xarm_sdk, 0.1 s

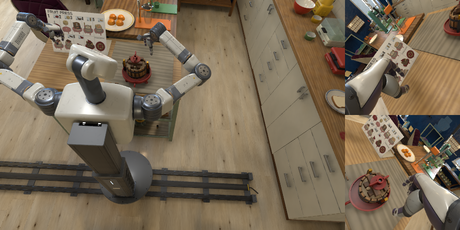R 583 -168 1144, 0 1 -100, 88 47 1, 51, tips 15 2 124, 15 91 125, 6 43 74, -10 40 66, -21 39 60. L 620 400 1123, 0 0 -100, -87 50 0, 16, tips 15 -25 124, 15 -69 126, 6 -44 74, -10 -40 66, -21 -39 59. Base. Camera -428 -269 2023, 51 -6 -86, 2 -100 8
right.set_servo_cartesian([583.4, -168.1, 1143.9, 179.7, -0.4, 117.8])
right.set_gripper_position(449)
right.move_thumb(14.7, 1.7, 124.4)
right.move_index(15.1, 91.5, 125.4)
right.move_middle(6.4, 43.4, 74.1)
right.move_ring(-10.1, 40.3, 65.8)
right.move_little(-21.0, 39.4, 59.6)
left.set_servo_cartesian([619.8, 400.0, 1122.8, -179.9, 0.1, -120.0])
left.set_gripper_position(142)
left.move_thumb(15.0, -25.2, 124.3)
left.move_index(14.8, -69.0, 125.6)
left.move_middle(6.2, -43.5, 74.2)
left.move_ring(-9.7, -40.0, 66.0)
left.move_little(-21.5, -38.8, 59.5)
base.move(0.0, 0.0, 0.0)

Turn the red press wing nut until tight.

right.set_servo_cartesian([582.0, -218.0, 1145.9, 179.9, -0.4, 117.8])
right.set_gripper_position(452)
right.move_thumb(15.0, 1.6, 124.0)
right.move_index(14.9, 90.9, 125.2)
right.move_middle(6.4, 43.4, 74.8)
right.move_ring(-10.1, 40.2, 65.8)
right.move_little(-21.3, 39.3, 59.3)
left.set_servo_cartesian([620.1, 400.3, 1121.8, -179.9, 0.0, -119.9])
left.set_gripper_position(137)
left.move_thumb(14.5, -24.7, 124.3)
left.move_index(14.7, -69.3, 125.5)
left.move_middle(5.7, -43.2, 73.7)
left.move_ring(-9.8, -39.9, 65.9)
left.move_little(-21.3, -38.7, 59.5)
